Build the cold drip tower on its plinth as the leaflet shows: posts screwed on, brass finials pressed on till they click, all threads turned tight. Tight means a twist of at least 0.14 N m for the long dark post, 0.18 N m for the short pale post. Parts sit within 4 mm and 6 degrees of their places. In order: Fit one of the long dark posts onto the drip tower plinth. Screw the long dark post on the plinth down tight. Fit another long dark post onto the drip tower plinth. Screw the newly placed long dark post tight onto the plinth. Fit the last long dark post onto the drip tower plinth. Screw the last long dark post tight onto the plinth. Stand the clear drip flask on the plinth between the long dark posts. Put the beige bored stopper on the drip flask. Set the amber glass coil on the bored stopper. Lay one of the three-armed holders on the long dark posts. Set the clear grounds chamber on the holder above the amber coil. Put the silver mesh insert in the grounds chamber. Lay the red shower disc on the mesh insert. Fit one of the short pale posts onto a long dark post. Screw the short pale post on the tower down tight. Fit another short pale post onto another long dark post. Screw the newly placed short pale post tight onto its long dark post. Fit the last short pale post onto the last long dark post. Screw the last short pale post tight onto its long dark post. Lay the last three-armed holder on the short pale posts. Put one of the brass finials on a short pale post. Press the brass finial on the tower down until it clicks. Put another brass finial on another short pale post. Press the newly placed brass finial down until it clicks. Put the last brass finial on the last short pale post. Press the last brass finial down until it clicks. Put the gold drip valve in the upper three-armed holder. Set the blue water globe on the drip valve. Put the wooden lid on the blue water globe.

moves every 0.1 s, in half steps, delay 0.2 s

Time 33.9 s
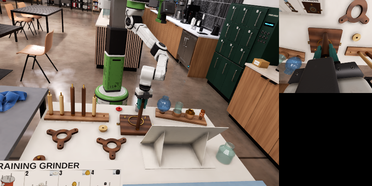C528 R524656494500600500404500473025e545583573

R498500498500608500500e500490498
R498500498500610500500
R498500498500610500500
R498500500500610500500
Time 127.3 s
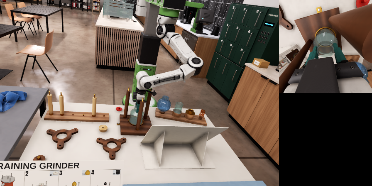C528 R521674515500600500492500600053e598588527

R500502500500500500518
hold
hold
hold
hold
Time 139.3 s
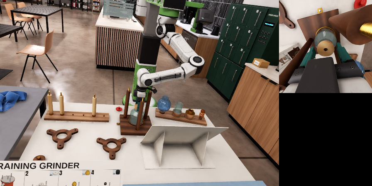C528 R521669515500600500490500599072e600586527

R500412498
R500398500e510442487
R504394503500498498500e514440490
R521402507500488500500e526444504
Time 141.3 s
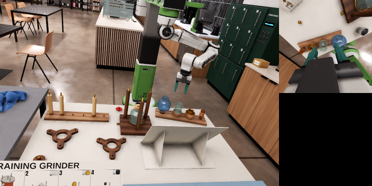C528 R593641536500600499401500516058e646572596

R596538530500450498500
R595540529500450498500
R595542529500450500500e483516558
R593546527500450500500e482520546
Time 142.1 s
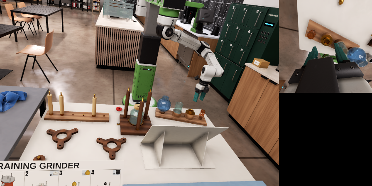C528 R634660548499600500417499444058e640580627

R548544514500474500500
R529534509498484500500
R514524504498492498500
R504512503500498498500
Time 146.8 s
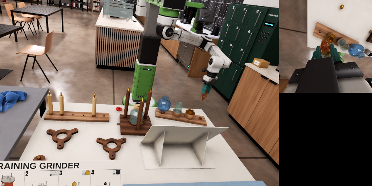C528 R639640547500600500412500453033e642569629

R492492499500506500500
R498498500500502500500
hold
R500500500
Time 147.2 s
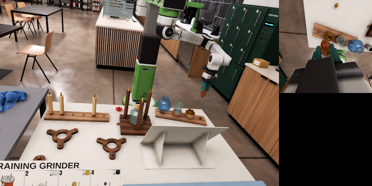C528 R636636546500600500408500461033e643566627

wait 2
R500496500
R500482500e500480500
R500466500e500462500
R500452500e500452500
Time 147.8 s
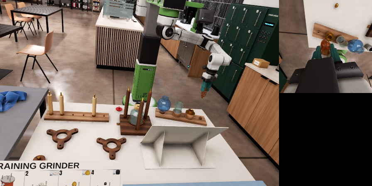C528 R637636546500600500408500460033e643566627

R498446500e500450500
R498442500e500448502
R500448500e500452502
R500460500e500456500
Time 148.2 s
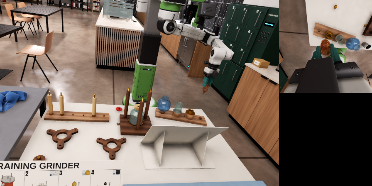C528 R636625546500600500408500461033e643557627

R500474500e500468500
hold
hold
hold
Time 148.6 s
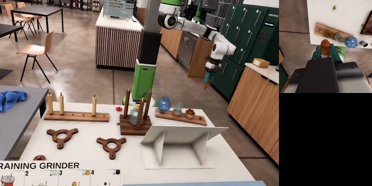C528 R637618546500600500408500460033e643548627

hold
hold
B500498498
B501491494
B502479488
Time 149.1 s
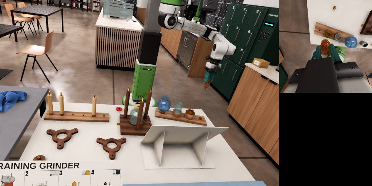C528 R637618546500600500408500460033e643548627

B504467480
B506457474
B506449470
B507443467
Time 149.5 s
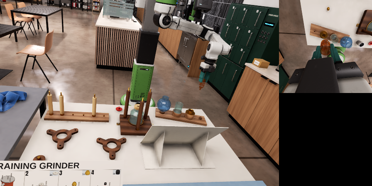C528 R622618540500600500407500464033e632548621

B507440465
B507439464
B507442465
B507448469
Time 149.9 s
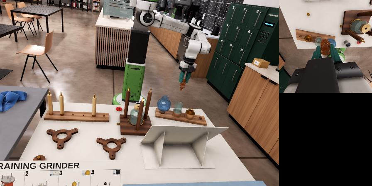C528 R583618526500600500404500474033e601548606

B506455474
B504465480
B503477486
B502490494
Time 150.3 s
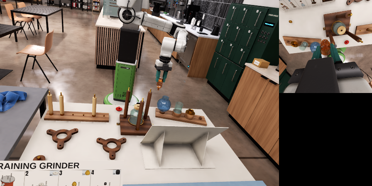C528 R545618518500600500401500483033e571548595

R502500500
hold
hold
hold
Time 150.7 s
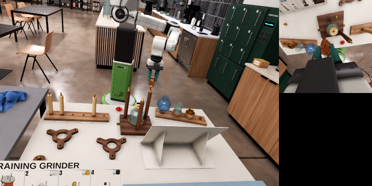C528 R536618516500600500401500485033e563548593

hold
R492504499500506500500 B500500500
R482514499500516500500
R468538497500528500500
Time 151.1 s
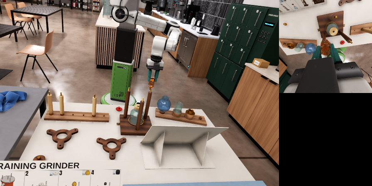C528 R536618516500600500401500485033e563548593

R460558496500536500500
R456574495500540500500
R458578495498540500500
R466570497498532500500e492530476
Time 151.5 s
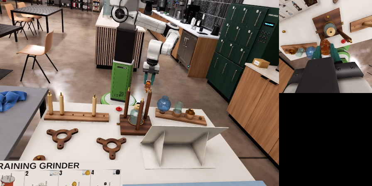C528 R529625516500600501400500504033e562552590

R476556498500522500500
R486540500500512500500
R494526501500506500500
R498512500
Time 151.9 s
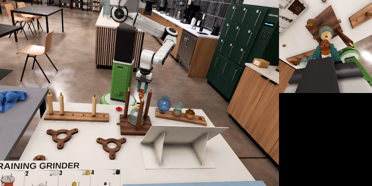C528 R522641515500600500404500528033e560559585

R498504500
hold
hold
hold
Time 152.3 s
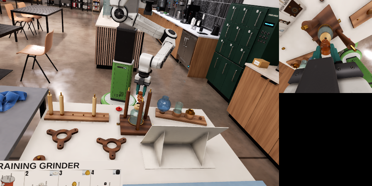C528 R521644515500600500405500530033e559561584

hold
hold
R500498498
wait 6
R502508500
R502518502
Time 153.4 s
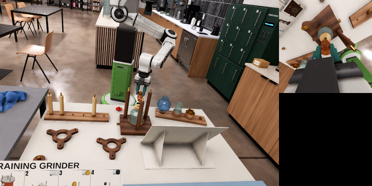C528 R521644515500600500405500530033e559561584

R500522502
R500520502
R500520500
R500520500
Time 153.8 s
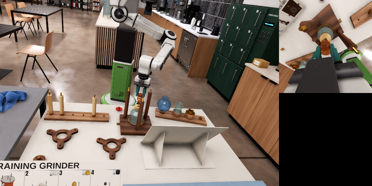C528 R521648515500600500405500530033e559563584

R500520500
R500520500
R500518500
R500514500
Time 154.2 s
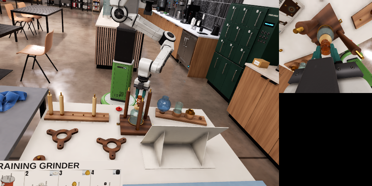C528 R521652515500600500405500530033e558566584

R500508502
hold
hold
R500500500500500500500
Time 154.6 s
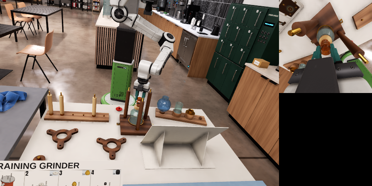C528 R521655515500600500405500530033e557568584

R500502500500500500518
hold
hold
hold
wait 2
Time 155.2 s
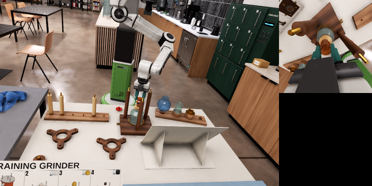C528 R521655515500600500405500530040e557568584

R500498500
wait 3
R500484500
R498464498500498500500
R490444488500484500500
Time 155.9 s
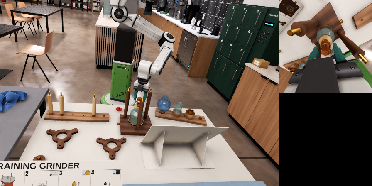C528 R521655515500600500405500530051e557568584

R478434472500464500496e504480474
R463442452500440500500e494498448
R452462435500420500500e481522430
R445486426500410500500e470540422
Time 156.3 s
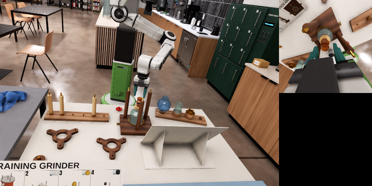C528 R519644512500600499402500518051e558564582

R443504424500408500500e460546421
R443520424500408500500e454550424
R443534424500408500500e447554429
R445550426498410500500e440556434
